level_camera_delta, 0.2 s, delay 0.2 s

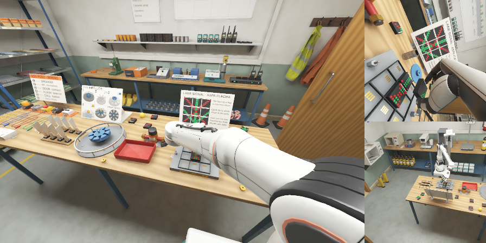R 113 532 502, 55 84 3, 12 -11 99, 32, tips 22 29 177, 21 101 178, 9 64 89, -14 61 80, -31 59 72. Base. Camera 655, 0 59 81, 100 0 0

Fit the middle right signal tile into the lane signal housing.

R526536462498513499484t501515497i502486497m500499501r500500500l501500500 B500500500
